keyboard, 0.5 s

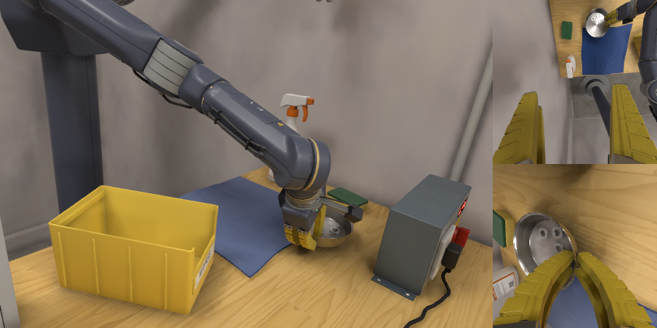R 170 418 652, 25 88 41, -46 48 -75, 2. L 150 -68 951, 0 100 0, -63 0 -78, 110. Camera 439, 3 37 93, 100 -9 0

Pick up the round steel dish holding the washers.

R> a1 r17 i1 x2
